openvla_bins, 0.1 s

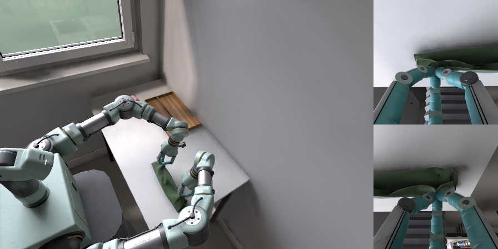R -24 330 974, -42 74 52, 8 60 -79, 0, tips 0 -6 148, 9 5 148, -2 4 148. L -130 201 1077, -42 74 52, 82 55 -12, 1, tips 0 8 146, 8 -5 146, -6 -4 147. Base. Camera 1788, 11 -67 -73

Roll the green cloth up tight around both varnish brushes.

132 130 134 127 126 129 20 128 128 128 128 128 128 128 128 128 132 130 134 126 126 130 2 128 128 128 128 128 128 128 128 128 128 128 128
